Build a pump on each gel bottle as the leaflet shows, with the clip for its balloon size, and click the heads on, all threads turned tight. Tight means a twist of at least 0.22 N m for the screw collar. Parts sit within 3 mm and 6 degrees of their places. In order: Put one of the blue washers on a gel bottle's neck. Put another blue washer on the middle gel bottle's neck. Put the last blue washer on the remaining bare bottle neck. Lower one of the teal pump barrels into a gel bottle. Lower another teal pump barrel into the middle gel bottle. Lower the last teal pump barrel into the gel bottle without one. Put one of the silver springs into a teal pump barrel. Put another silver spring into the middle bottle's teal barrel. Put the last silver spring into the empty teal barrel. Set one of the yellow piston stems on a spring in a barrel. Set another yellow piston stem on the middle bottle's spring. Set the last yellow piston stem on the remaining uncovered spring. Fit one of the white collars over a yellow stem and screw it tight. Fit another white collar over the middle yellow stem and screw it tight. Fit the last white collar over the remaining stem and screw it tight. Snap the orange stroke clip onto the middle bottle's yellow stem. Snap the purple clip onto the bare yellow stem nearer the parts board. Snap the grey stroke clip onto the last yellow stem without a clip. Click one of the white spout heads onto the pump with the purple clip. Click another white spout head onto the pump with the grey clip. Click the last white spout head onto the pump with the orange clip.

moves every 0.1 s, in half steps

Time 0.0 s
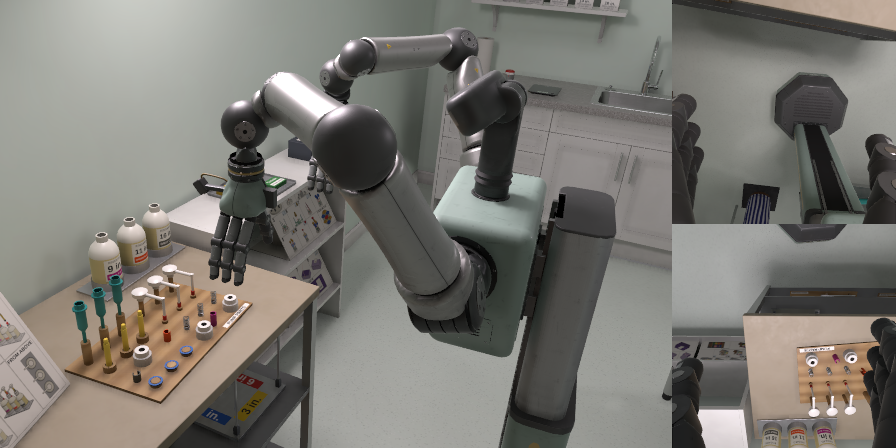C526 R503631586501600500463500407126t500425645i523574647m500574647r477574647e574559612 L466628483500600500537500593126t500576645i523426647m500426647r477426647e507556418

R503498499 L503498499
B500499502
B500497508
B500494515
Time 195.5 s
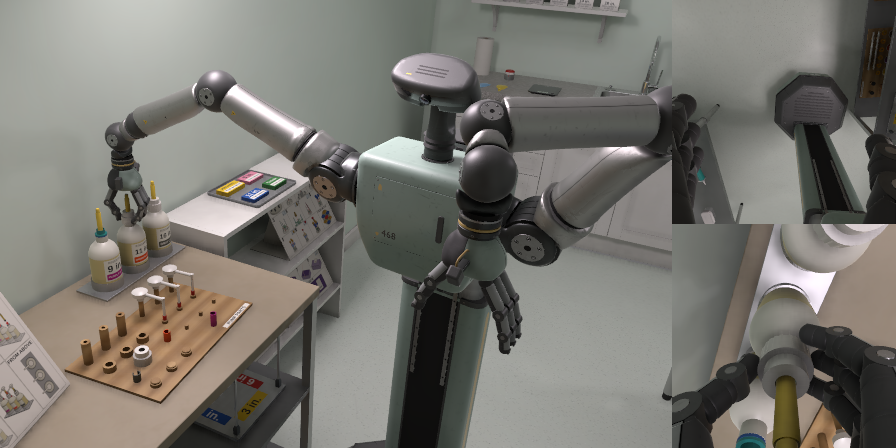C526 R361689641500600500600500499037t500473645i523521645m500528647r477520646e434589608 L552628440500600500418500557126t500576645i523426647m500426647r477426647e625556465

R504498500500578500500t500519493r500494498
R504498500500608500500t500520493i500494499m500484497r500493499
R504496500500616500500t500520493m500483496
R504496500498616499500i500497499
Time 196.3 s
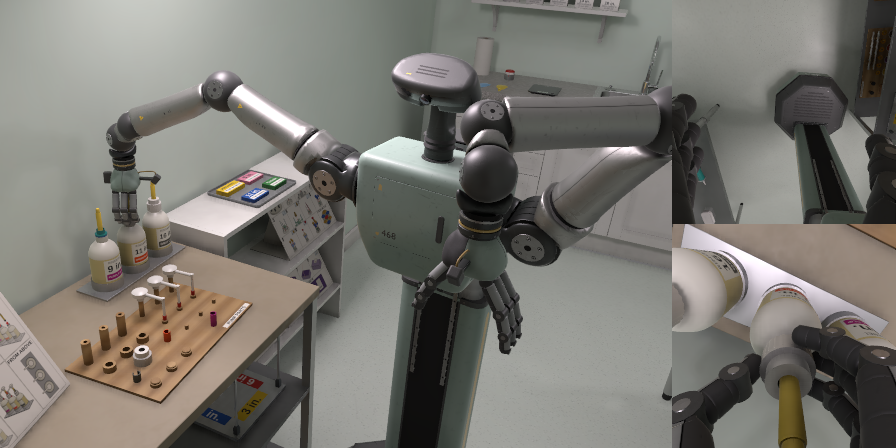C526 R361690641500600500498500400035t500476644i523515644m500529647r477519646e436591616 L552628440500600500418500557126t500576645i523426647m500426647r477426647e625556465

R502496501500614500500
R502496501500614500500
R502496501500612500500
R501496503500614500500
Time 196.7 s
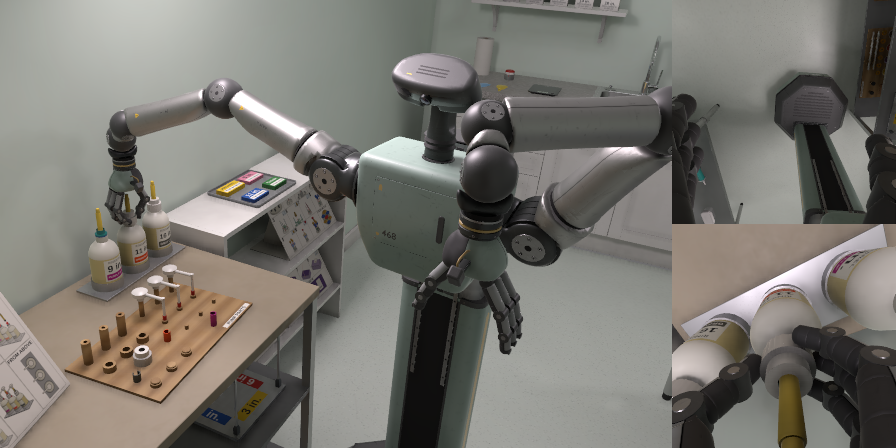C526 R361690641500600500422500437035t500476644i523515644m500529647r477519645e436597620 L552628440500600500418500557126t500576645i523426647m500426647r477426647e625556465

R501496503500616500500
R501496503501614498500e491524499
R501496505501612498500t500518494
R501496505501584498500t500509497i500499500m500491498r500497499
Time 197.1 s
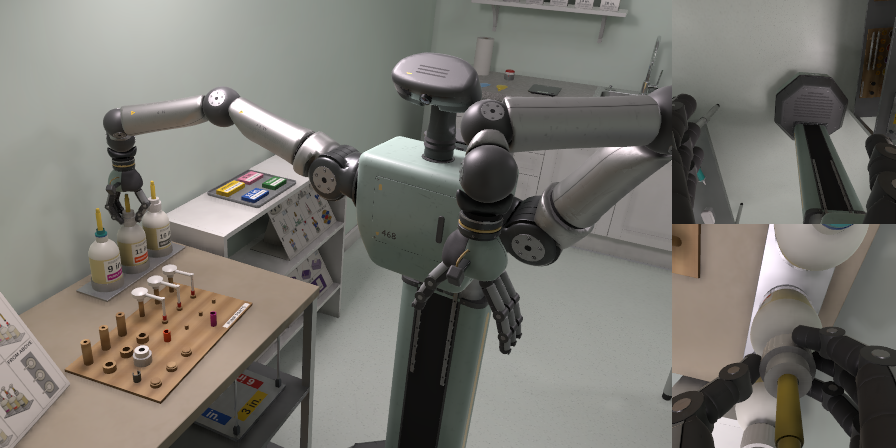C526 R361690640501600499402501519035t500476644i523515644m500528647r477518645e434603621 L552628439500600500418500557126t500576645i523426647m500426647r477426647e625556465

R503496506502536501500t500501500i500501500m500501500r500501500
Rt500500499
R503496506500496500500t500500499m500501500r500501500
R503496506500466500500i500502500m500501500r500501500
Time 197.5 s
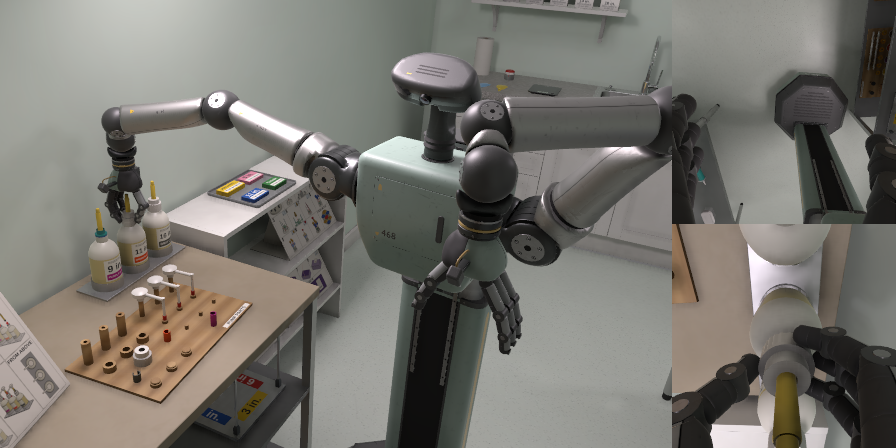C526 R361690640501600499406501534039t500473644i523516644m500530647r477519645e434604621 L552628440500600500418500557126t500576645i523426647m500426647r477426647e625556465

R504498505502420501500t500499500i500502500m500502500r500502500
R502498504502392501500t500496500i500507500m500505500r500507500
R503498502502384501500t500492500i500514501m500507500r500512501
R503496502501386503500i500516502m500504500
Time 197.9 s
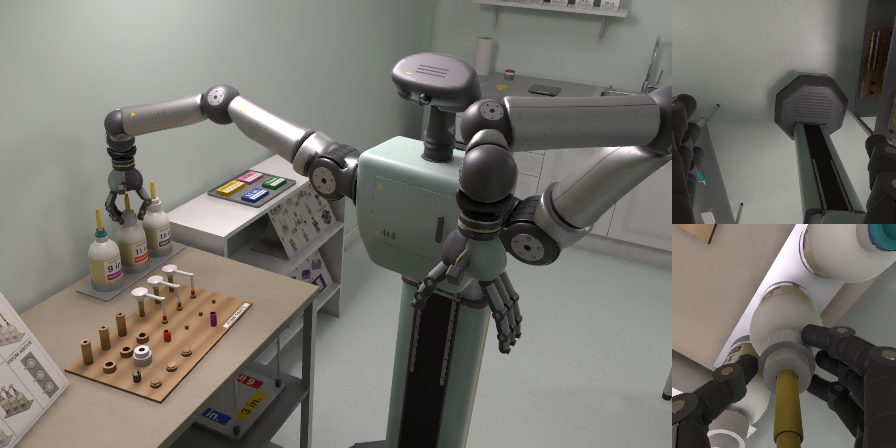C526 R361690641501600501406501465046t500470644i523524645m500534647r477525646e435599620 L552628440500600500418500557126t500576645i523426647m500426647r477426647e625556465

R502496501499386502500t500496501i500510502m500501500r500507501
R502496501500386500500i500503501m500499500
R502498501502386501500m500498499r500502500
R503498499501386503500e501474482
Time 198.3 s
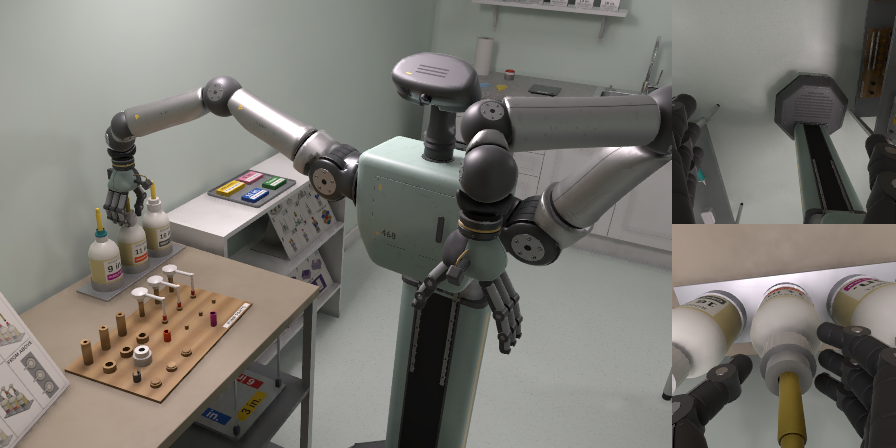C526 R361690641500600501467501406051t500465645i523534647m500535647r477532647e436594618 L552628440500600500418500557126t500576645i523426647m500426647r477426647e625556465

R502498501499386502500m500498500
R503496502499386502500
R503498499501388503500
R501498498501390503500
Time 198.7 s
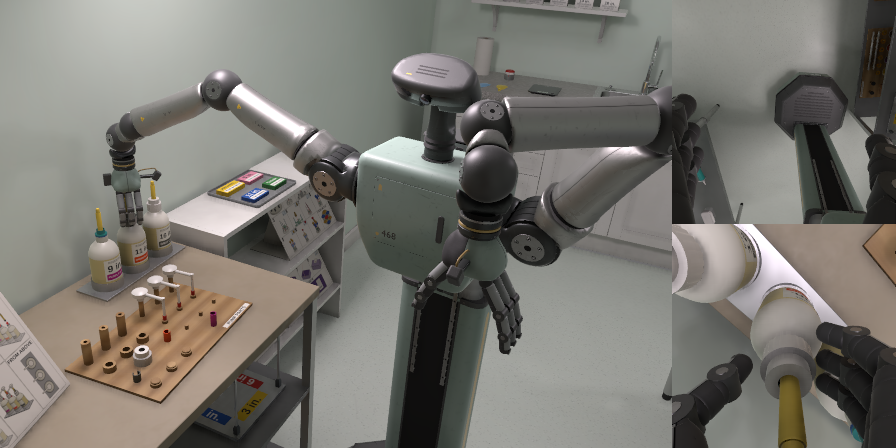C526 R361690641499600500551501414050t500466645i523533647m500533647r477533646e436589614 L552628440500600500418500557126t500576645i523426647m500426647r477426647e625556465

R503498499500388500500t500501500
R502496501500388500500t500504500i500496500m500496500r500496500
R500496500501388503500t500508500i500492500m500493500r500493500
R503498499499420502500t500511500i500490500m500490500r500490500
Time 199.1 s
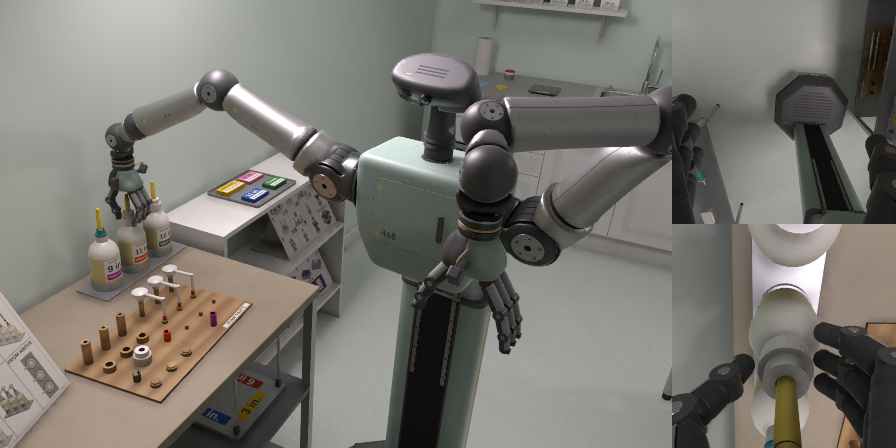C526 R361690641500600500599500483044t500468645i523530647m500530647r477530647e434588610 L552628440500600500418500557126t500576645i523426647m500426647r477426647e625556465

R504498500499466502500t500512500i500489500m500489500r500489500
Rt500501500i500489500m500501500r500489500
R503498499500500500500t500509497i500498499m500495498r500499499
Rt500517494i500497498m500490497r500498498
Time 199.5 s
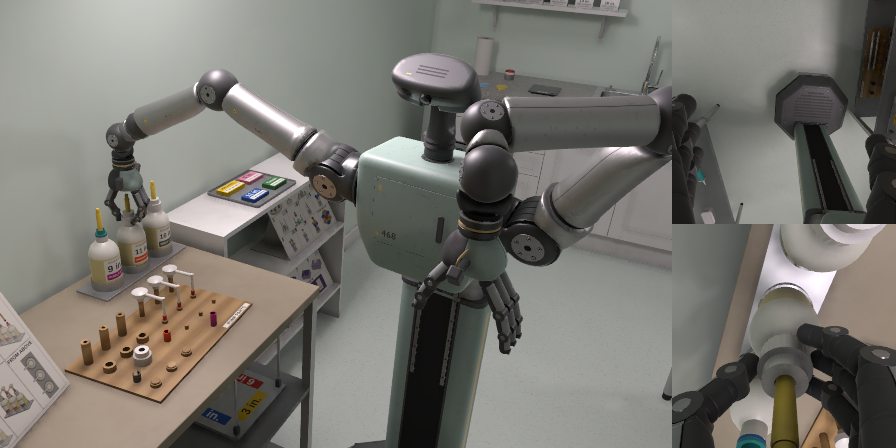C526 R361690641500600500600500499037t500473646i523519647m500528647r477519646e434588609 L552628440500600500418500557126t500576645i523426647m500426647r477426647e625556465

Rt500523491i500496497m500486496r500496497
R504498500500530500500t500521492
R506496501500578500500t500522492i500495499m500482496r500494499
R508496502500606500500i500496499m500481495r500494499
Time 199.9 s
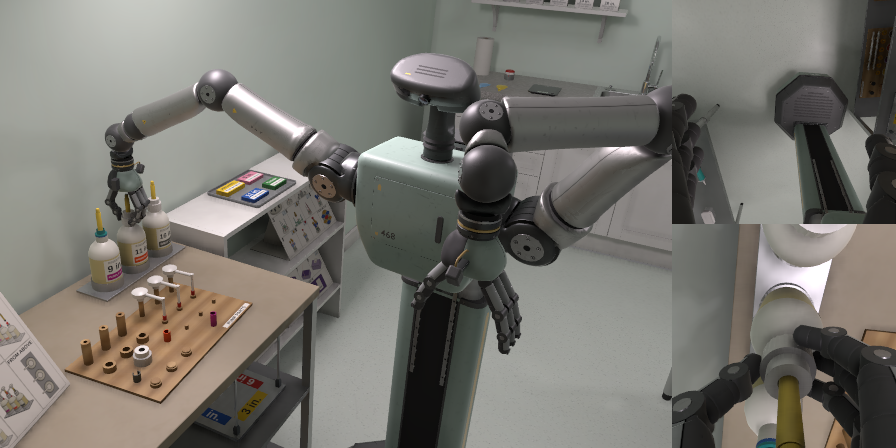C526 R360690641500600500596500472035t500476645i523516644m500529647r477518645e435588610 L552628440500600500418500557126t500576645i523426647m500426647r477426647e625556465

R506496501500614500500
R506496501500618500500
R504496500500616500500
R504496500500616500500e500512512
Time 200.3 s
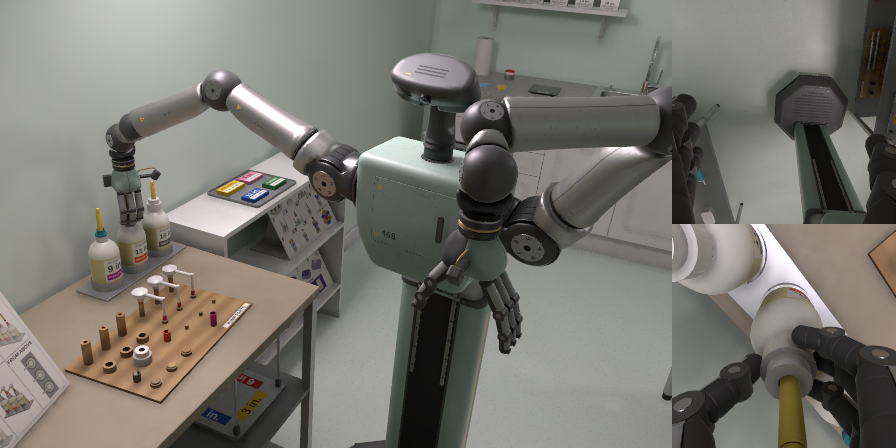C526 R361690642500600500541500409035t500476645i523515644m500529647r477518645e436590615 L552628440500600500418500557126t500576645i523426647m500426647r477426647e625556465

R504496500500614500500
R503496499500616500500
R503496499500614500500
R502496501500614500500
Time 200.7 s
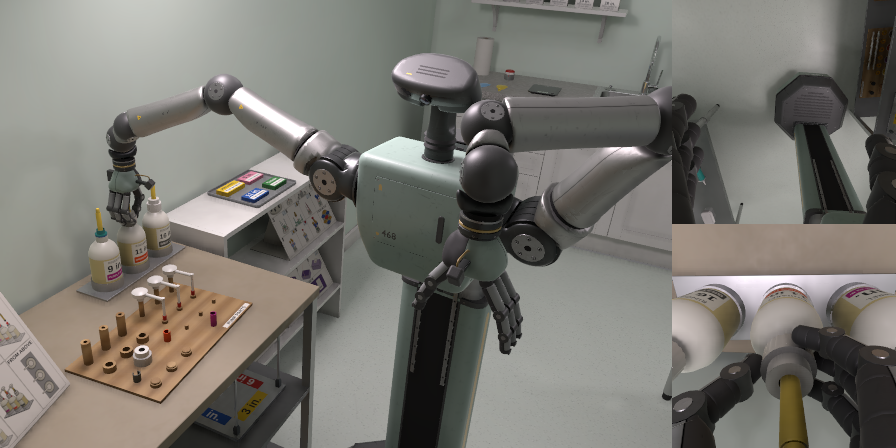C526 R361690641500600500456500410035t500476645i523515644m500529647r477518645e436594618 L552628440500600500418500557126t500576645i523426647m500426647r477426647e625556465

R502496501500612500500
R502496501500614500500
R501496503500614500500
R501496503501616498500
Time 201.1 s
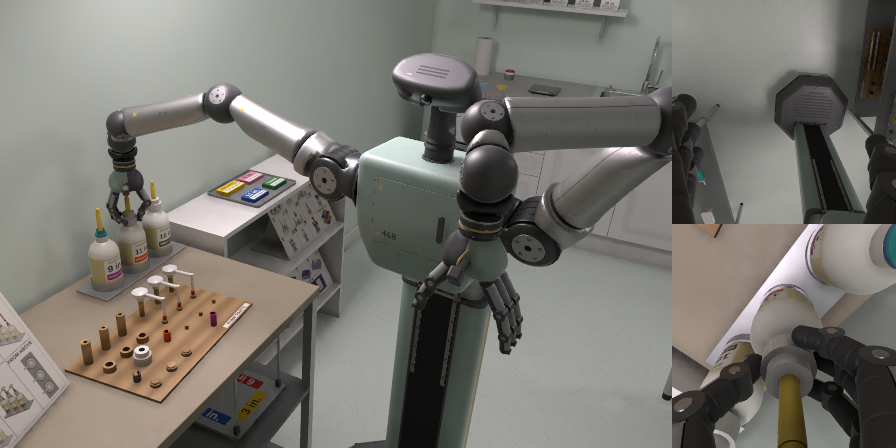C526 R362690641500600500403500475035t500476645i523515644m500529647r477518645e435600621 L552628439500600500418500557126t500576645i523426647m500426647r477426647e625556465

R500496504501614498500t500519493e490526497
R501496505500584500500t500510497i500499500m500491498r500498499
R501496505500536500500t500501500i500501500m500500501r500501500
Rt500500499m500501500
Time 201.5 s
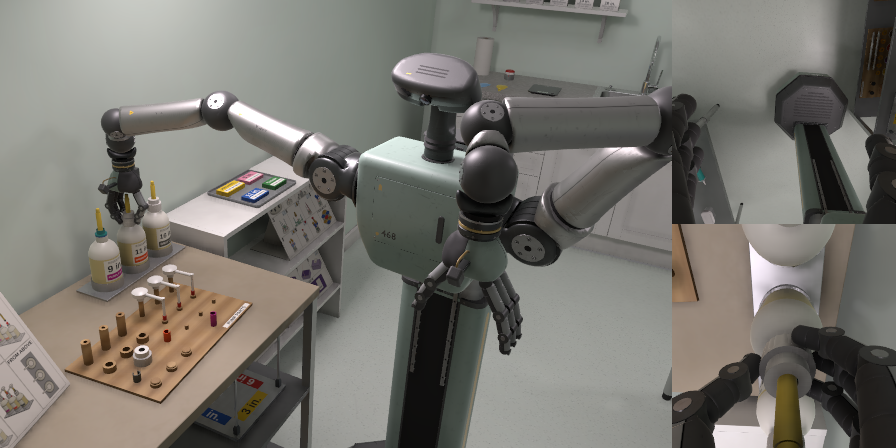C526 R361690640501600499406501534036t500475645i523515644m500529647r477518645e433604621 L552628439500600500418500557126t500576645i523426647m500426647r477426647e625556465

R503496506502496501500t500500499m500501500r500501500
R503496506502466501500i500502500m500501499r500502500
R503496506502420501500t500500499i500503500m500502500
R504496505501392503500t500496500i500508501m500505500r500506501
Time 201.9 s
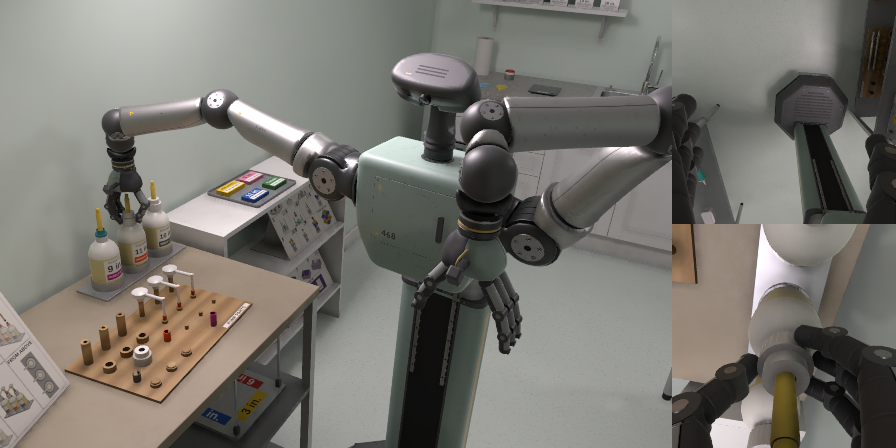C526 R361690641501600500400501506040t500472645i523518645m500530647r477520645e434602621 L552628440500600500418500557126t500576645i523426647m500426647r477426647e625556465

R502496504501386503500t500492500i500516501m500508500r500511501
R503496502500384500500t500492500i500517501m500505499r500511501
R504498500500384500500t500495500i500511501m500502499
R502498501499384502500t500498500i500503501m500499500r500504500
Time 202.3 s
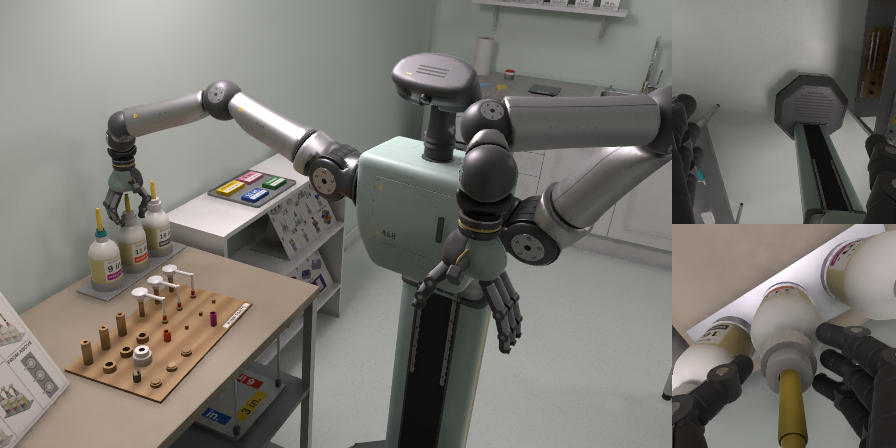C526 R361690642501600500423501436052t500466645i523533646m500536647r477530646e435596619 L552628440500600500418500557126t500576645i523426647m500426647r477426647e625556465

R502498501499386502500m500498500r500502500
R502498501501386503500m500497500
R502498501501390503500i500499500r500501500e499478478
R503498499500390500500
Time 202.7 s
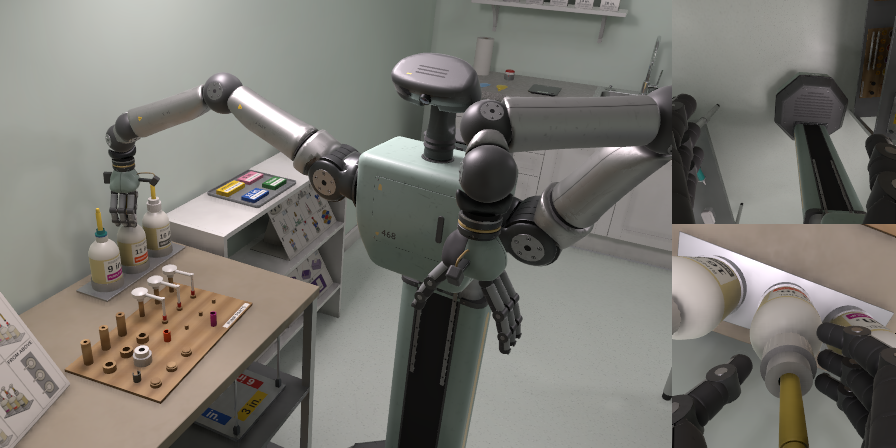C526 R361690641500600500510500401051t500465645i523534647m500534647r477532646e436591616 L552628440500600500418500557126t500576645i523426647m500426647r477426647e625556465

R503496499500386500500
R500496500499386502500
R500498500501388503500
R503498499501388503500t500504500i500496500m500496500r500497500
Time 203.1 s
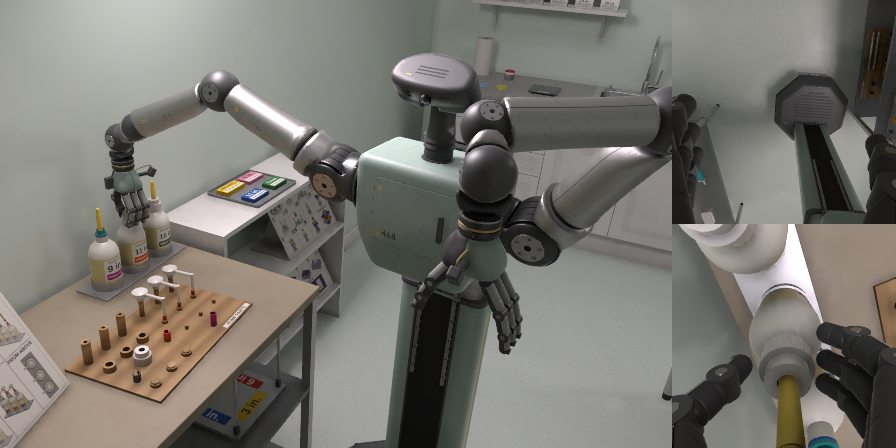C526 R361690641500600500583500444050t500465645i523533647m500533647r477533646e435589611 L552628440500600500418500557126t500576645i523426647m500426647r477426647e625556465

R503496499499390502500t500507500i500493500m500493500r500493500
R503498499499420502500t500510500i500490500m500490500r500490500
R503498499500462500500t500511500i500489500m500489500r500489500
Rt500512500i500488500m500501500r500489500
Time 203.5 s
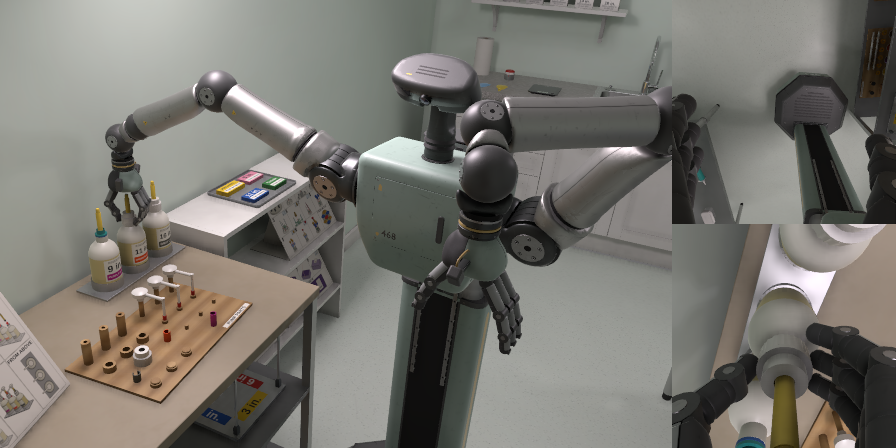C526 R361690641500600500600500499037t500472645i523524647m500527647r477524646e434589609 L552628440500600500418500557126t500576645i523426647m500426647r477426647e625556465

Rt500504499i500500499m500497499r500501500
Rt500511495i500499498m500491497r500499498
R506498501500526500500t500518492i500496497m500485496r500495497
R505498503500566500500t500519492
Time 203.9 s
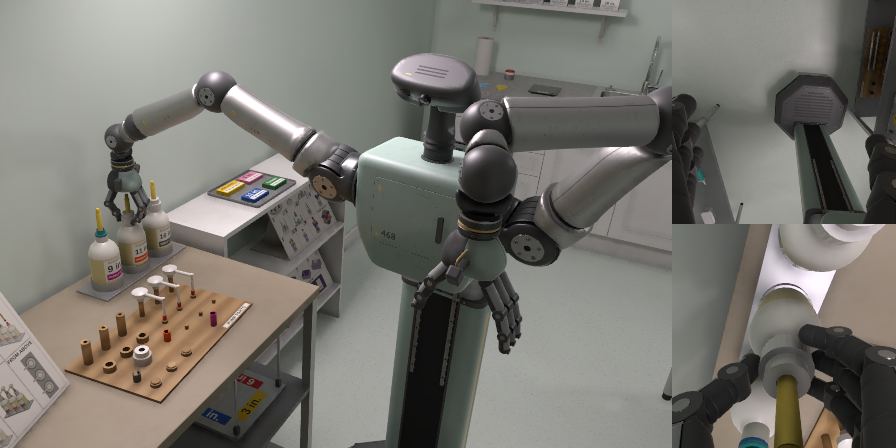C526 R360690641500600500600500492035t500475644i523519645m500528647r477520645e434589609 L552628440500600500418500557126t500576645i523426647m500426647r477426647e625556465

R505498503500592500500t500520493i500494499m500483496r500493499
R506496501500598500500r500494499
R506496501500600500500
R504496500500598500500m500482495
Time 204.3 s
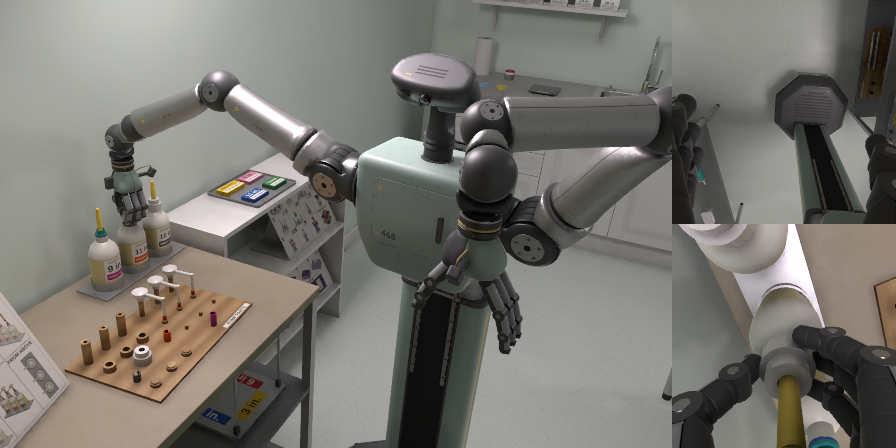C526 R361690641500600500570500428035t500476644i523515644m500528647r477518645e435590613 L552628440500600500418500557126t500576645i523426647m500426647r477426647e625556465

R504496500500598500500
R504496500500598500500
R504496500500578500500
R503496502500548500500
